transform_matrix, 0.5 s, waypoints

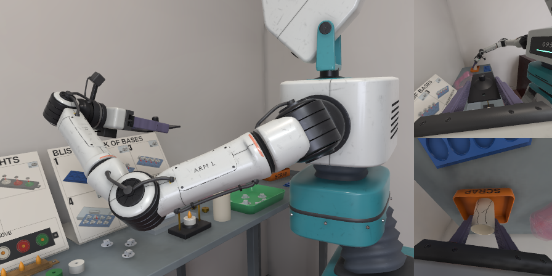R 507 -684 60, 52 -30 -80, 50 87 0, 57. L 498 123 333, -16 -95 -26, -99 17 0, 72. Base. Camera -132 840 439, 54 -83 -15, -84 -54 -4
right matrix: -0.695 0.498 0.519 0.507 0.400 0.867 -0.296 -0.684 -0.597 0.002 -0.802 0.060; gripper: 0.057
left matrix: -0.046 -0.986 -0.162 0.498 -0.258 0.168 -0.951 0.123 0.965 -0.002 -0.262 0.333; gripper: 0.072
base: 0.000 0.000 0.000

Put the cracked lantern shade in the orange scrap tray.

right matrix: -0.696 0.498 0.518 0.507 0.401 0.867 -0.295 -0.684 -0.596 0.002 -0.803 0.060; gripper: 0.082
left matrix: -0.046 -0.986 -0.162 0.497 -0.258 0.169 -0.951 0.122 0.965 -0.002 -0.262 0.334; gripper: 0.062
